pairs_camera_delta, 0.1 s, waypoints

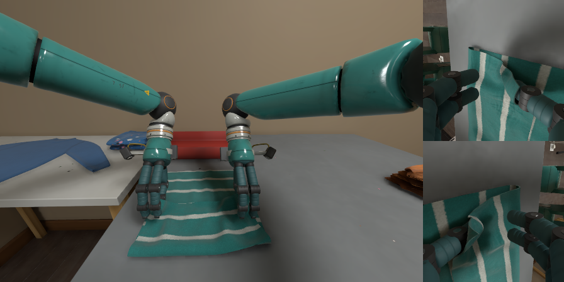R 70 143 306, 3 97 -24, 2 -24 -97, 30, tips 0 -24 145, 12 23 147, -12 23 147. L -119 140 301, 3 97 -24, -5 24 97, 33, tips 0 26 146, 12 -24 147, -12 -24 147. Base. Head 0 22. Camera 1080, 0 -93 -37

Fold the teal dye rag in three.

R: position x=+0 y=-1 z=-1 grip=-1 thumb thumb_x=+0 thumb_y=+1 thumb_z=+0 index index_x=+0 index_y=-1 index_z=+0 middle middle_x=+0 middle_y=-1 middle_z=+1 | L: position x=+0 y=-1 z=-1 grip=-4 thumb thumb_x=+0 thumb_y=-3 thumb_z=+0 index index_x=+0 index_y=+1 index_z=+1 middle middle_x=+0 middle_y=+1 middle_z=+1 | base forward=+0 left=+0 turn_left=+0.0 | head pan=+0.0 tilt=+0.3
